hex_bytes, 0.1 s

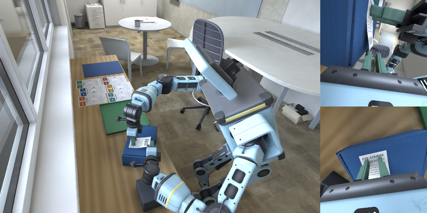R -105 804 771, 0 100 0, 9 0 100, 26. L -7 781 730, 0 17 99, 0 -99 17, 13. Base. Camera 899, 3 59 81, 100 -5 0

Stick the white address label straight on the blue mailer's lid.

7DE7FF7B1800800800C427F088272D7F2805803E18800800800
